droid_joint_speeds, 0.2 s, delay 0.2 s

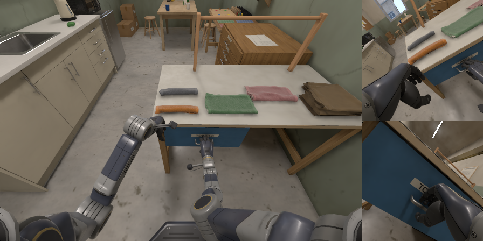R joints -45 32 99 34 110 -42 -168, 608 -131 639, 71 0 -71, 71 0 71, 29, tips 15 25 125, 21 69 125, 4 69 126, -12 70 121, -28 72 109. L joints 23 26 -47 105 8 -83 32, 515 87 874, 5 -15 -99, -100 -1 -5, 42, tips 15 -18 124, 21 -76 125, 4 -75 126, -13 -76 121, -27 -78 109. Torso joints 556. Base. Head 0 48. Camera 112 1 1415, 67 0 -74, 0 -100 0

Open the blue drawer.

[0.02, 0.01, -0.01, -0.02, 0.00, 0.00, -0.01, 0.82, 0.000, 0.000, 0.000, 0.000, -0.008, 0.000, 0.000, 0.000, 0.000, 0.000, 0.000, 0.000, 0.000, 0.000, 0.000, 0.00, 0.00, 0.00, 0.00, 0.00, 0.00, 0.00, 0.56, 0.000, 0.000, 0.000, 0.000, 0.000, 0.000, 0.000, 0.000, 0.000, 0.000, 0.000, 0.000, 0.000, 0.000, 0.000, 0.000, 0.000, 0.000, 0.00, 0.00, 0.00]
